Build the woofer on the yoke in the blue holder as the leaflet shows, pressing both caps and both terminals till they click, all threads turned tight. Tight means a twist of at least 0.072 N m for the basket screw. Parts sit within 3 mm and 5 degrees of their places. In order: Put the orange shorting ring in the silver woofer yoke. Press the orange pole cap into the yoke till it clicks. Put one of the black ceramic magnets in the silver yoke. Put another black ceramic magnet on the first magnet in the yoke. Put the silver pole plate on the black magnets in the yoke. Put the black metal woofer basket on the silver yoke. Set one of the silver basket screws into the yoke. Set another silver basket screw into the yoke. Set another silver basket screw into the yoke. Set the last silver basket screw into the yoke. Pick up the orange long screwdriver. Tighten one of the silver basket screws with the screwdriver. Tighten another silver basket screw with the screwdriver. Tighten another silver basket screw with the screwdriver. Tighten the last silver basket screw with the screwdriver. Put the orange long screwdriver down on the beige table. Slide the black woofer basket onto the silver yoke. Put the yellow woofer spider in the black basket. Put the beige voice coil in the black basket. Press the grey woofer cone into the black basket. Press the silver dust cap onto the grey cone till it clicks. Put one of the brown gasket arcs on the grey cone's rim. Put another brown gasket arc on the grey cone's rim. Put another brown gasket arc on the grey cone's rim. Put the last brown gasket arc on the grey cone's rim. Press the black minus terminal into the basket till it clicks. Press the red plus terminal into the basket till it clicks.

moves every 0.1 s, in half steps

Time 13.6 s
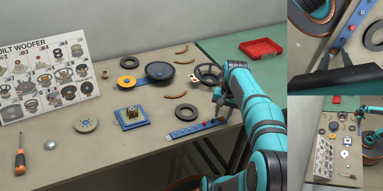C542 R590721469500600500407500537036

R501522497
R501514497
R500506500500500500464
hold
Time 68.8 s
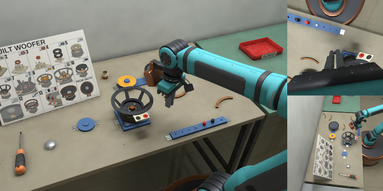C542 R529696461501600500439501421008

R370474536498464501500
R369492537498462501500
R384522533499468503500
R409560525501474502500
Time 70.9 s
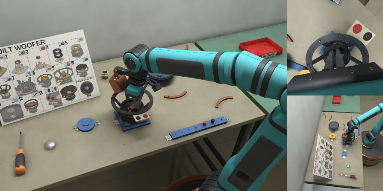C542 R502708469500600500463500407008

R501510497
R501510497
R501510497
R502508499
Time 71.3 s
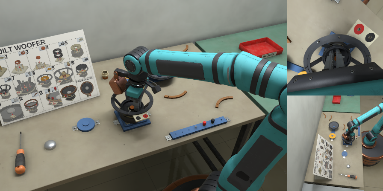C542 R502711468500600500463500407008

hold
hold
hold
R502498499500500500510
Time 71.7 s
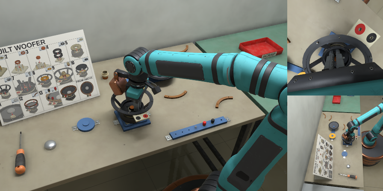C542 R502711468500600500463500407008

R502498499500500500506
hold
R499498498
hold
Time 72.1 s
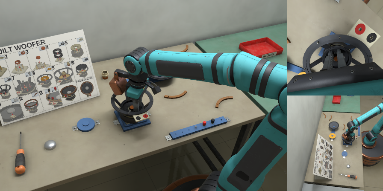C542 R502711469500600500463500407014

hold
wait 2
R502480499
R502462499
R504440499
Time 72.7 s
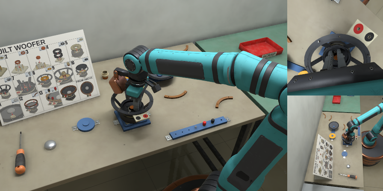C542 R502708469500600500463500407014

R509428496
R545428489
R585440481
R621470473
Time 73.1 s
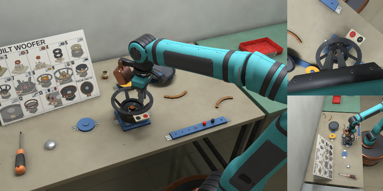C542 R509696467500600500463500407014

R635500472
R641524470
R641534470499500498503
R637542471
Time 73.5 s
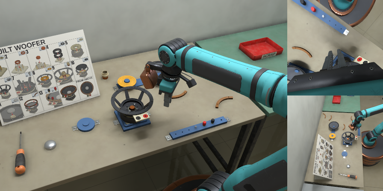C542 R534698462499600499463499407017

R631548473
R621562473
R605576477
R571576484
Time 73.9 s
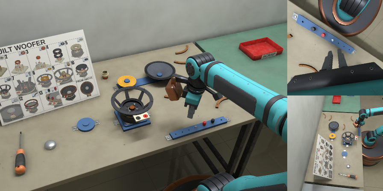C542 R556709457499600499463499407017

R536564494
R513538499
hold
R500504500502500499500
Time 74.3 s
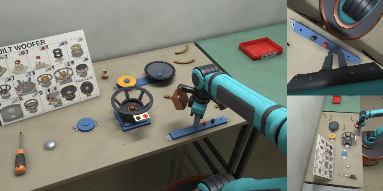C542 R561718456500600499463499407017

hold
hold
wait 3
R498500501
hold
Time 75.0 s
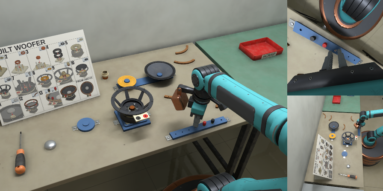C542 R561718456500600500463500407017

hold
hold
R500506500
R502516499
R501522497
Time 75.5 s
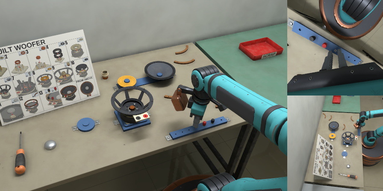C542 R561719456500600500463500407017

R499520498
R499512498
R500506500500500500483
hold
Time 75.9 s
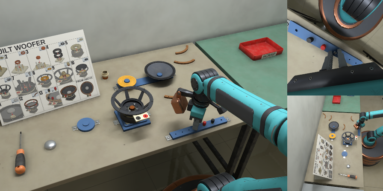C542 R561722456500600500463500407016

hold
hold
R500496500
R500482500
R496462501
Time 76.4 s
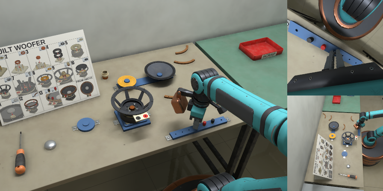C542 R561721456500600500463500407008

R480430504
R459408510
R426404519
R398416526
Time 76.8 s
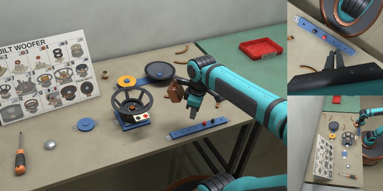C542 R554707458500600501463501407008

R376432530
R368444531
R364450531
R362454531
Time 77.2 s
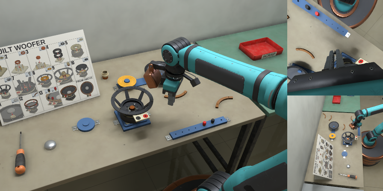C542 R531695463501600500463501407008

R360456532
R360464532
R364488531
R371520528
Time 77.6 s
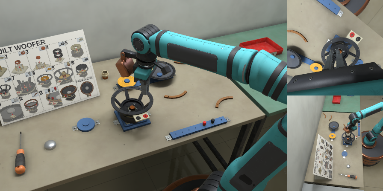C542 R506689470501600500463500407008

R399566523
R432596514
R468594506
R490570502
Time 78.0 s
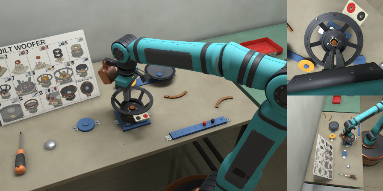C542 R491703473501600500463500407008

R502538499
hold
hold
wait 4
R501496497
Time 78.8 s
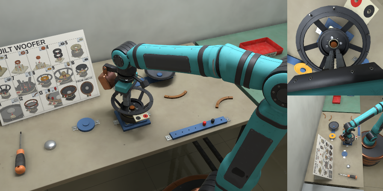C542 R491708473500600500463500407008

hold
hold
hold
R502500499
R504504499500498500500
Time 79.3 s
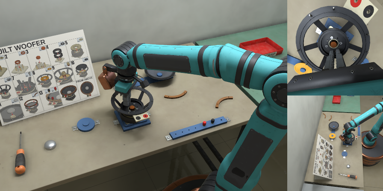C542 R491708473500600500463500407008

R503508497
R503510497
R501510497
R502510499
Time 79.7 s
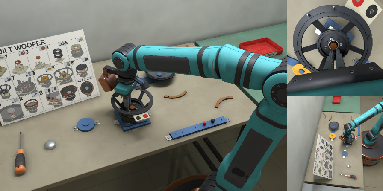C542 R491710473500600500464500407008

hold
R502502499
hold
hold
R502498499500500500510
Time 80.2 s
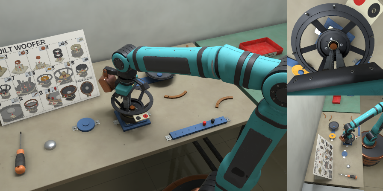C542 R491711473500600500464500407008

R502498499500500500506
hold
hold
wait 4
R501482497
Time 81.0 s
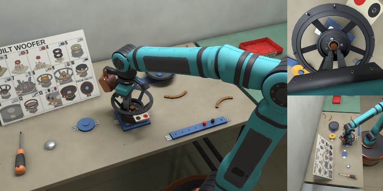C542 R491711473500600500464500407014

R501464497
R499442498
R493432494500502500500
R466432474500510500500
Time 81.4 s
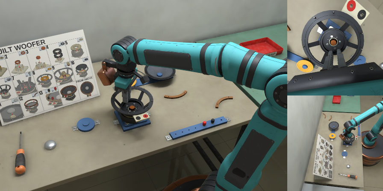C542 R491703472500600500463500407014

R436438452500520500500
R407462432500528500500
R393486424500532500505
R386506419500532500500
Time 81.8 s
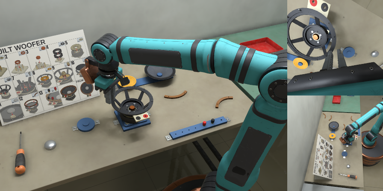C542 R473695460500600500447501415019

R384514417498534501509
R383518417498534501500
R384518417498534501505
R384518417498534501500
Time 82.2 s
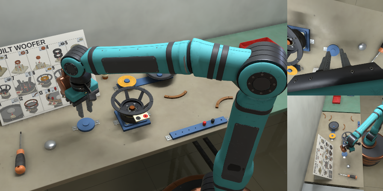C542 R451698445501600500430501428029

R386518418499534501504
R386518417500534503500
R385518416500534503505
R385518416499534502500
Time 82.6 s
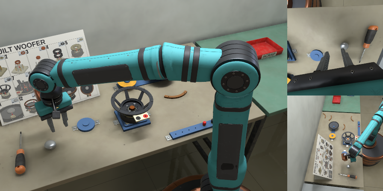C542 R430702430500600501416501445038

R386518419499532502505
R390522423499532502500
R399528427499530502503
R411538435499526502500
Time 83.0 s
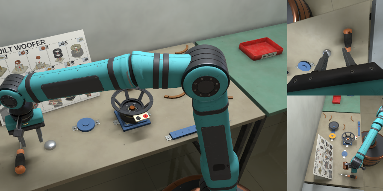C542 R410707416500600500407501463046

R427546447499522502500
R451548465499514502500
R473542480499508502500
R492526491
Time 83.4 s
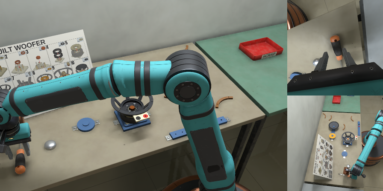C542 R401715410500600500404500471046

hold
hold
hold
R498506493500498500500
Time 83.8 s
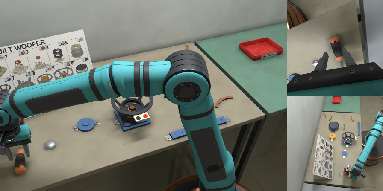C542 R401716410500600500404500471046

R495516488498496499500
R495530488
R498540493500498500500
R501540498
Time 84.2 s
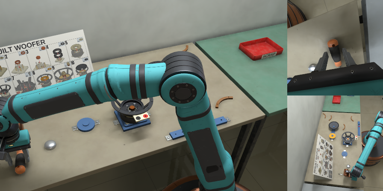C542 R399722408500600500405500470046

R503534499
R503518499
R503506499500500500460
R503498499500500500460
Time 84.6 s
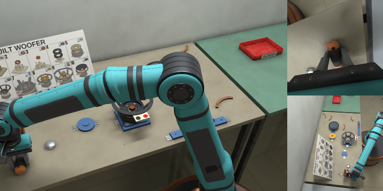C542 R400726408500600500405500470033

R503496499500500500462
hold
R502494501
R504478501
R510460503500498500500
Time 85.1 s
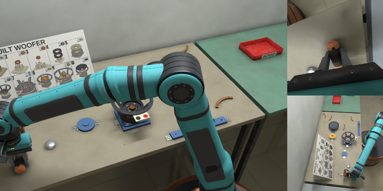C542 R400724409500600499405500470033

R538438518498486499500
R571428540496472499500
R601432557494460498500
R615444567493456495500
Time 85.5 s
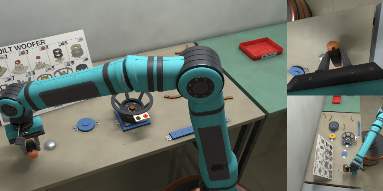C542 R410714415501600497410500456033

R622456569494452495500
R625462571494452494500
R628462572495450494500
R628462572494450492500
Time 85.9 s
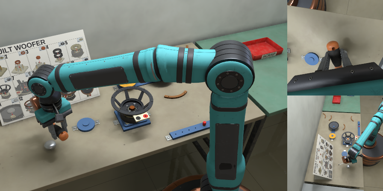C542 R436706430506600493431499428033

R627464573494450492500
R627464572498450491500
R628464575498450491500
R628462573498450489500
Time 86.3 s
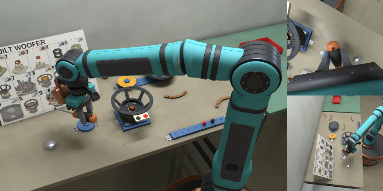C542 R459699443513599493458499409033

R626462574497452490500
R627462575498452490500
R628462575499450490500
R629462577501450489500
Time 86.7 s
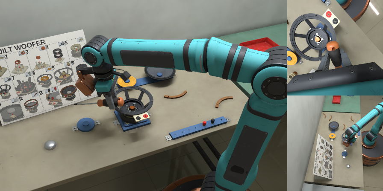C542 R482693457520598496488499401033

R628462576502450489500
R627462578503450490500
R626462578502450490500
R622468576503452490500
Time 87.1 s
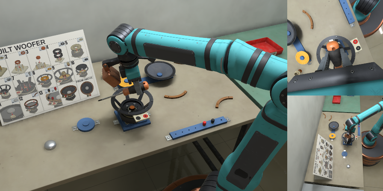C542 R506686472525597504520499402033

R611496568504456490500
R593528557504462491500
R559548538504476493500
R528548517
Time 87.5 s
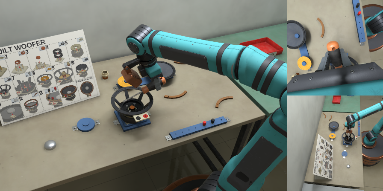C542 R521691481528595511539499408033

R506530502
hold
R501500498
hold
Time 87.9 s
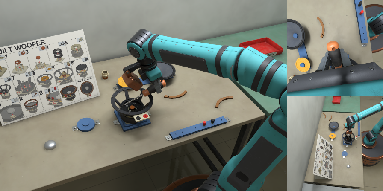C542 R521694481528595512540500408033

hold
R493504497499500502500
R487510494
R484516491
